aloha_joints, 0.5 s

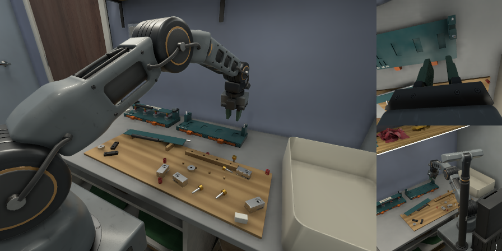R joints 14 53 56 3 57 -12, 690 -152 126, 25 -1 -97, -6 -100 0, 29. Torso joints 438. Base. Camera 11 -287 377, 81 42 -41, 46 -89 1
[0.252, 0.928, 0.970, 0.060, 0.995, -0.214, 0.31, 0.438, 0.000, 0.000, 0.000]

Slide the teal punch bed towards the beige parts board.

[0.309, 1.082, 0.757, 0.167, 0.796, -0.333, 0.31, 0.439, 0.000, 0.000, 0.000]
